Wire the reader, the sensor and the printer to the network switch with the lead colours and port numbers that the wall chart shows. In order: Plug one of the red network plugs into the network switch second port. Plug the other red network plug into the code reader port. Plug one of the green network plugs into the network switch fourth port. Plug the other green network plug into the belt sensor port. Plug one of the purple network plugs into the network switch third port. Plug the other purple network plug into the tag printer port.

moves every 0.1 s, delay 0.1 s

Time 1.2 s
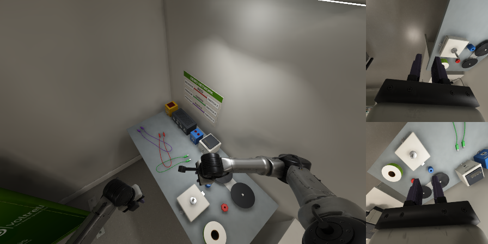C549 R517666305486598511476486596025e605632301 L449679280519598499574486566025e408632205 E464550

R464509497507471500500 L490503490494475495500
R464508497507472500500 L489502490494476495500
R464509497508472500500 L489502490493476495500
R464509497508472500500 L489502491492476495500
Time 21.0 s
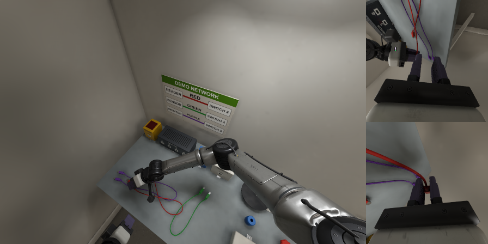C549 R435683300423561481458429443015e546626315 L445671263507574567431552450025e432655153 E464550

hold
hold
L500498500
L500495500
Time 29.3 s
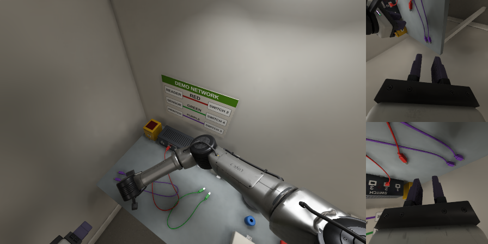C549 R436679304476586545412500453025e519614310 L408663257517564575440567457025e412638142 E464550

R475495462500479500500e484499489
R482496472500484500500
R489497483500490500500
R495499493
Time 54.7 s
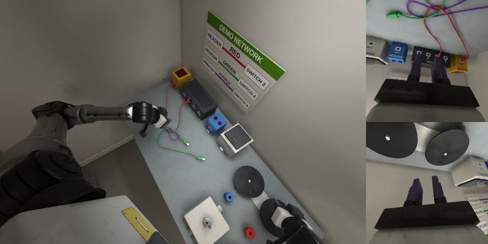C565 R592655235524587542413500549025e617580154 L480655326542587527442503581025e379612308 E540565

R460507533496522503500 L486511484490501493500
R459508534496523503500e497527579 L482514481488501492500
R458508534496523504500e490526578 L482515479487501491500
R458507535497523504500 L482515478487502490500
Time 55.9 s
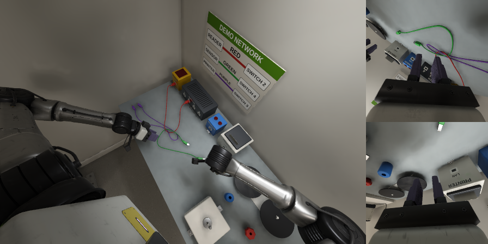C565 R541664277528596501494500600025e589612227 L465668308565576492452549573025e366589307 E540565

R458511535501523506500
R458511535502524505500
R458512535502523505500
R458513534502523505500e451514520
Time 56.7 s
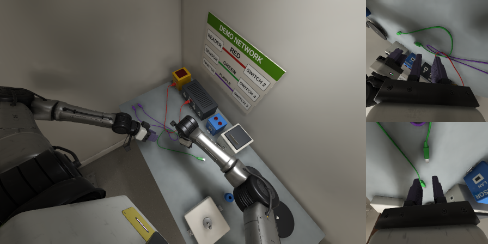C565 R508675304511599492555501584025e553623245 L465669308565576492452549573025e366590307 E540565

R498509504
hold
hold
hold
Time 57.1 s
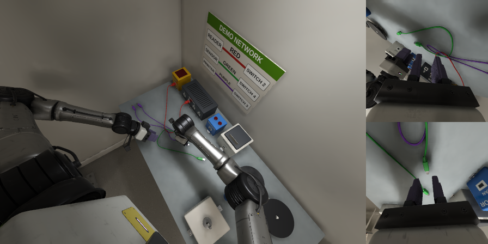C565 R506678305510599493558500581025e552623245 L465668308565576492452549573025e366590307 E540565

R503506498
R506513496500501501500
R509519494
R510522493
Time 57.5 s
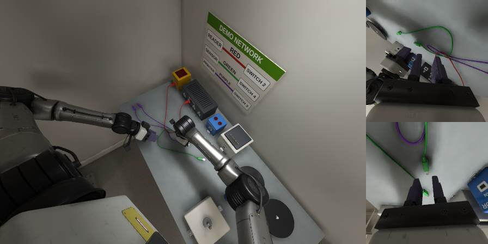C565 R508682304509599493559501581025e553625243 L465668308565576492452549573025e366590307 E540565

R508521494501501500500
R506519495
R504515496
R504512497
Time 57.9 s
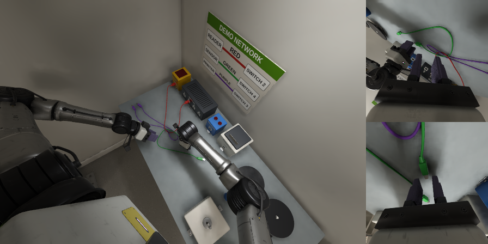C565 R511690302509599493560500580025e554628240 L465668308565576492452549573025e366590307 E540565

R502508499
R501505500500500500475
R500503500
hold
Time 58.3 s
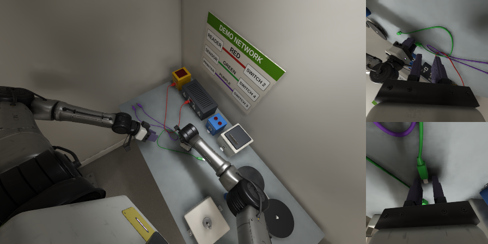C565 R512693301509599493560500580025e553629239 L465668308565576492452549573025e366590307 E540565

hold
hold
hold
R500499500
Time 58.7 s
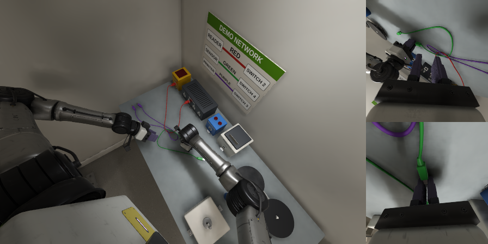C565 R512693301509599493560500580007e553629239 L465668308565576492452549573025e366590307 E540565

R500494500
R501487501501498499500
R505478503503494498500e511495501
R509471504506489496500 L501500500
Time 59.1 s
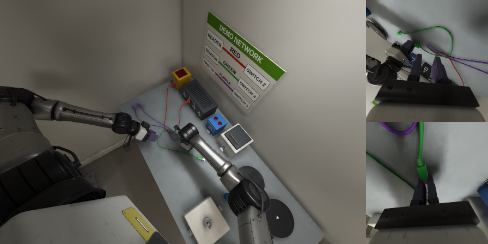C565 R512688302511599495557498582007e556627240 L465668308565576492452549573025e366589307 E540565

R513468506510483494500 L505499500499500499500
R516470508513479493500 L510498501498500499500
R517474510514476494500 L519496504497500498500
R517477510515475495500 L528494505495500497500
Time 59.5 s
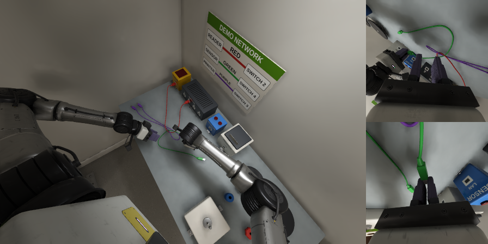C565 R518676305518597517531479593007e567621239 L469667308566575490453551572025e367593307 E540565

R517481510516474497500 L537492507494500496500
R516483510517474498500 L543491508493501495500
R515484511517475500500 L546491507493501495500
R513485511517475502500 L546491507493501495500
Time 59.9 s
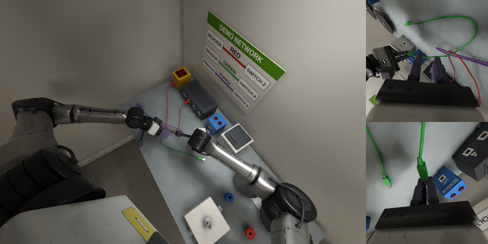C565 R525668309510589544495456590007e580614235 L485664311570569482457561567025e375609307 E540565

R511487512517474504500 L545493507493500495500
R508489513517474504500 L543494506493500496500
R502495515516476505500 L537498504495500497500
R496501516513479506500 L529500502497501498500
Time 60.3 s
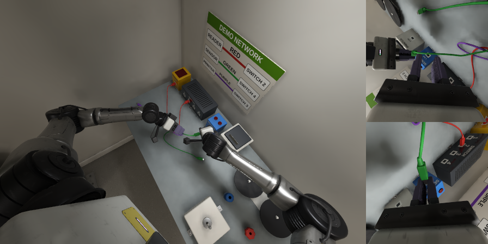C565 R528664314486576563469436570007e589611228 L503662314574563476461569561025e389623309 E540565

R491507515509486505500 L519502501498500498500
R490510512504493503500 L511503500
R492509506 L505503499
L501501500
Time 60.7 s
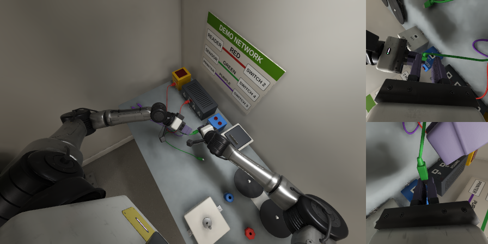C565 R524667319473570566463429560007e588612229 L509663314575561475463571560025e395627308 E540565

R500500500500500500500 L500499501500500500500
hold
L500500500
L501501499
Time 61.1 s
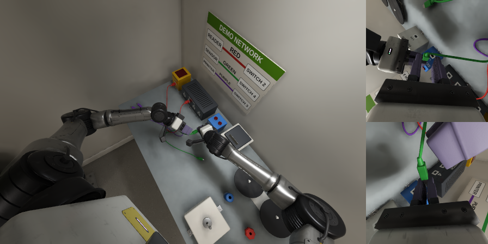C565 R524667319473570566463429560007e588612229 L509662314575561475463571560025e395627309 E540565

L504504498
L508507497
L512509496
L513510495
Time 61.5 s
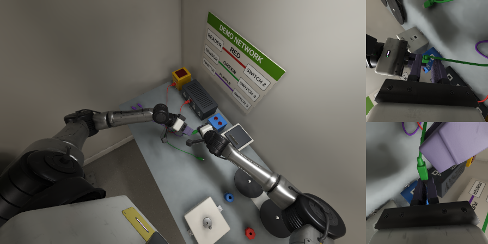C565 R524667319473570566463429560007e588612229 L512665313575561475463571560025e397629308 E540565

L511509496
L508508497
L506505498
hold
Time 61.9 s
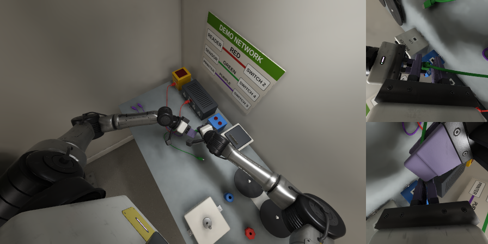C565 R524667319473570566463429560007e588612229 L516668311575561474463571560025e401633307 E540565

L501501500
hold
L500500500500500500475
hold
hold
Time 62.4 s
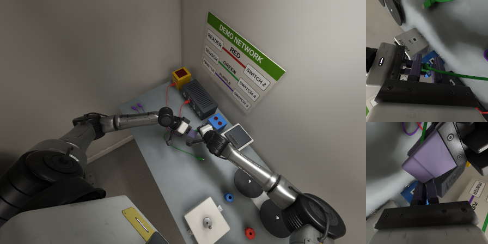C565 R524667319473570566463429560007e588612229 L516668311575561474463571560019e401633307 E540565

hold
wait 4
R500500500500500500518
hold
hold
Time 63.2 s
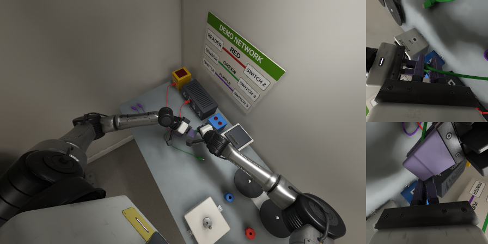C565 R524667319473570566463429560007e588612229 L516668311575561474463571560015e401633307 E540565

hold
hold
hold
R503497498
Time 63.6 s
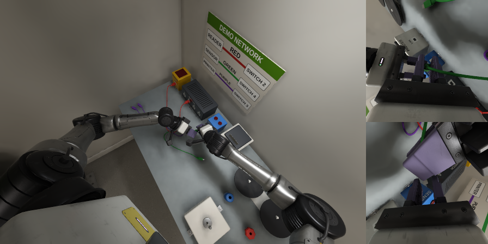C565 R524667319473570566463429560025e588612229 L516668311575561474463571560015e401633307 E540565

R508491495
R518482486 L500500502502500501500
R529474475500500498500 L500500505504500503500
R537471463500500496500 L500500511508500506500
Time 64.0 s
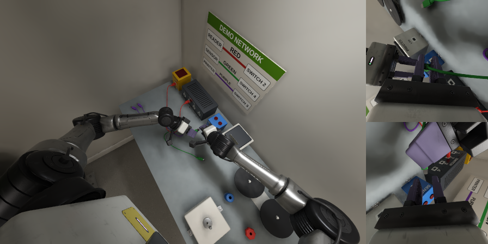C565 R531661314474570566462429560025e595607223 L516668312574563476461568562015e402632307 E540565

R539472455500499495500 L498500517514500509500
R539476450499499494500e536472454 L496500524519500511500
R538478449499499493500e532471452 L495499527521500513500
R536478448500499491500e528472449 L496498529522500514500
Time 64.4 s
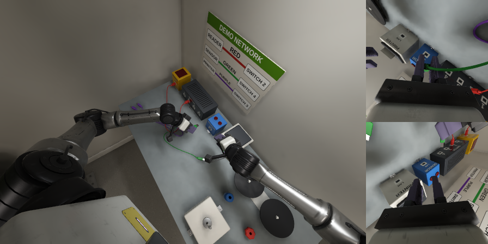C565 R547650294479572566456433560025e610597205 L514668321563577493453546576015e404630311 E540565

R534479445500498489500 L496498529522500514500
R527481445500497487500 L496499528521500513500
R519484447501497485500 L496499525519500512500
R511488456502497485500 L497498520515500510500
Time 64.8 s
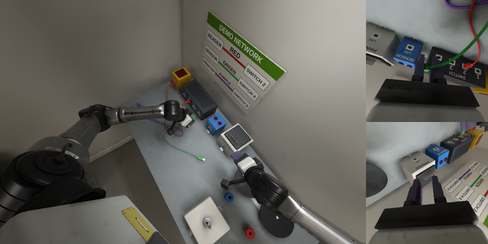C565 R558642272490574566443441558025e617588184 L513668332548586517448512584015e409628315 E540565

R504492470502498488500 L497498513511500507500
R500497484501498493500 L499499508506500503500
R499500494
R500500499500500499500 L500500501
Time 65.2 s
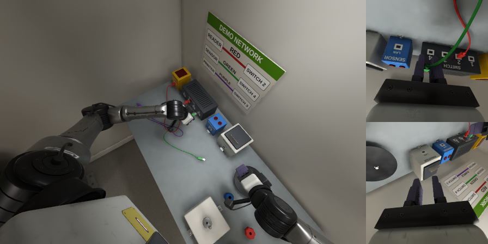C565 R559640263497574567435447555025e618587177 L512667336543586526448500585015e411628316 E540565

L500500499500500500500
R500500500
L500504501
L500511503
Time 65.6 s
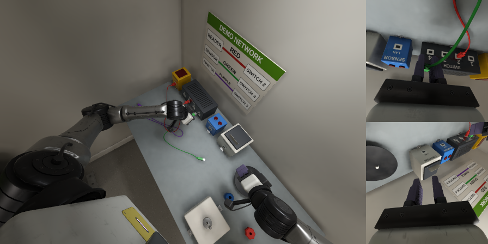C565 R559639263498574567435447555025e618587177 L512668336543586526448500585015e411628316 E540565

L500523506
L500536510
L503540513
L507535515501499500500
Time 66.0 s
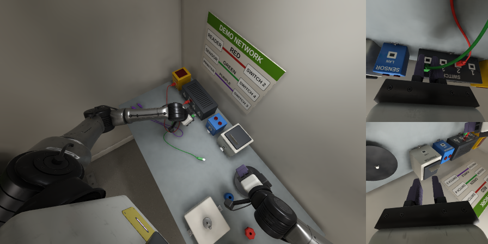C565 R559640263498574567435448555025e618587177 L513681340543587526448500585015e413632314 E540565

L511522514
L511509510
L509501507
L507500505
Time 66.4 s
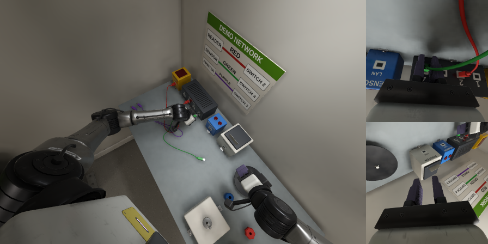C565 R559639263498574567435448555025e618587177 L517686345543586527447500585015e418634313 E540565

L507500504
L506500504
L505500503
hold
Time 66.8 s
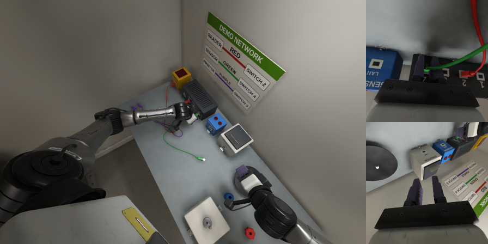C565 R559640263498574567435448555025e618587177 L519686346543586527447500585015e421634314 E540565

hold
hold
L506500503
L509500505
L511500506
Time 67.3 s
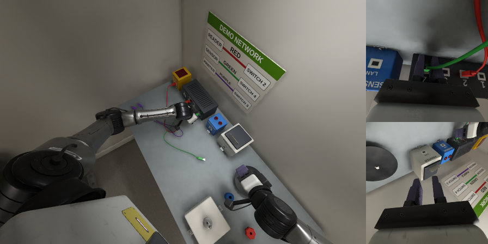C565 R559640263497574567435447555025e618587177 L520686347543586527447500585015e423634314 E540565

L511500507
L511500507500500500500
L507500504
L504500502
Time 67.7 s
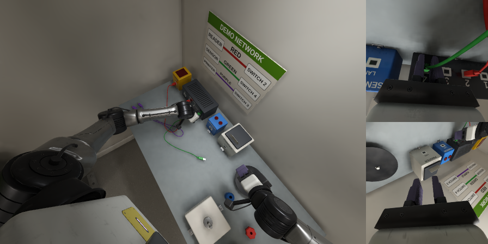C565 R559640263497574567435447555025e618587177 L521686347542587527447500585015e424634314 E540565

L501500501
L501500500
hold
L501500500
hold
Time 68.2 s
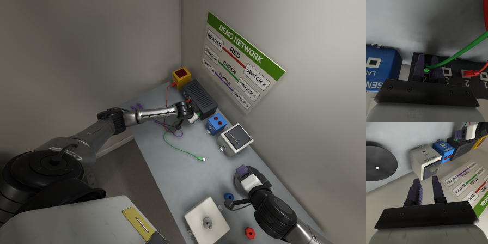C565 R559639263498574567435448555025e618587177 L521686347542586527447500585015e423634314 E540565

hold
L500500499
L499500499500500500510
hold
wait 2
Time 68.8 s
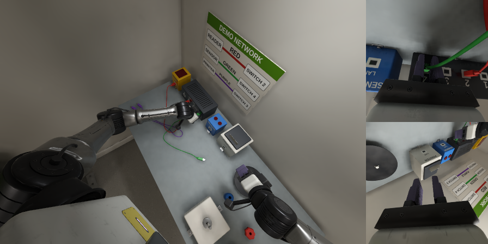C565 R559639263498574567435448555025e618587177 L521686347542586527447500585017e423634314 E540565

hold
hold
L500499500
R496504503498503500500 L499495499
R492508506495507499500 L497490498
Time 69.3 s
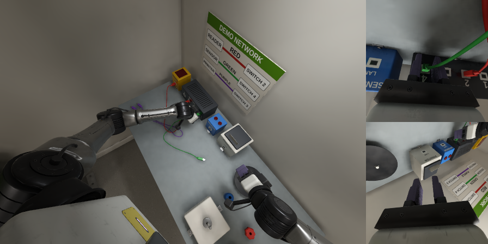C565 R559640263498574567435448555025e618588178 L520686347542586527447500585025e422634314 E540565

R485514511491513498500e492514545 L493481497
R479520514488519498500e485520560 L490474494499500500500
R475524516486522499500 L491472485495500497500
R474525516485523501500 L492475475490500494500
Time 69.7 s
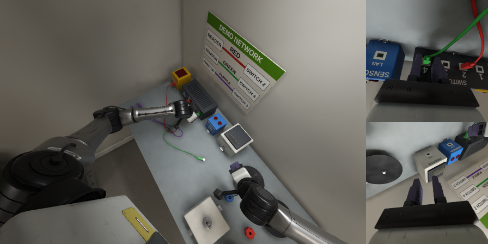C565 R553646268512582556448458574025e612596199 L518678345543587526447501585025e417631315 E540565

R474525515485524502500 L495482466486501492500e480495499
R474525515485524503500 L497488463484501490500e482497496
R474526515486524505500 L498493464483500490500
R474526514486524507500 L499495464483500490500
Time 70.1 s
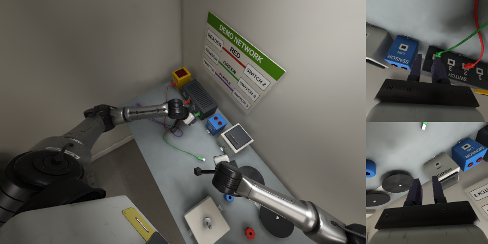C565 R542657275524592530478475594025e598607219 L516671331553584509449524583025e410630314 E540565

R474528513487524508500 L499496468485500491500
R475528514489524508500 L499496474488500492500
R478530513490522509500 L500497483492500495500
R482530511492519508500 L500499489495500497500
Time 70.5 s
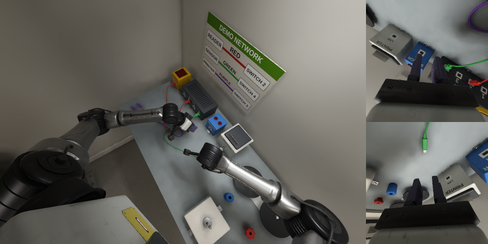C565 R532668280519598506514492599025e585618227 L515669319563578493452545576025e405631310 E540565

R490526507495513506500 L501499495497501498500
R495519503498508503500 L500500498
R499510501
hold
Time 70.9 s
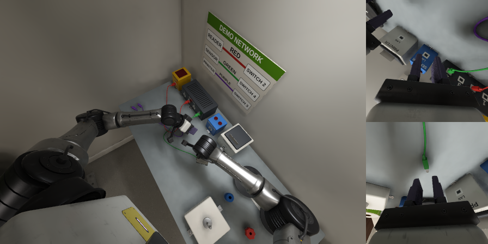C565 R528678283512599496531500595025e580623227 L515669317564576490454549574025e405631310 E540565

hold
hold
R504506499
R507512498500499501500
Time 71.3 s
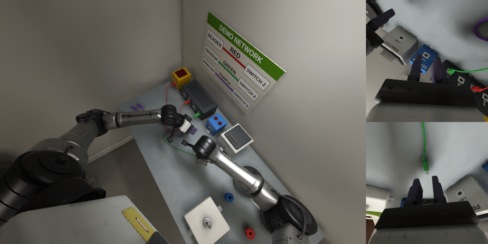C565 R528679283512599497531500595025e580623227 L515669317564576490454549574025e405631310 E540565

R510519497
R511521497500499500500
R510522497500499500500
R507519497
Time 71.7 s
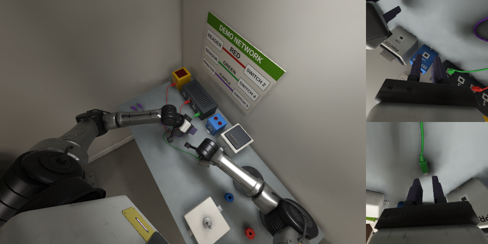C565 R532687282511599496530500596025e581625224 L515669317564576490454549574025e405631310 E540565

R505515498500499500500
R503512499
R502508500
R501505500500500500475
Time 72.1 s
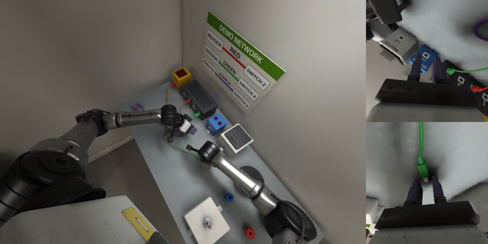C565 R534692281512599496529500596025e580626223 L515669317564576490454549574025e405631310 E540565

hold
R500501499
hold
hold
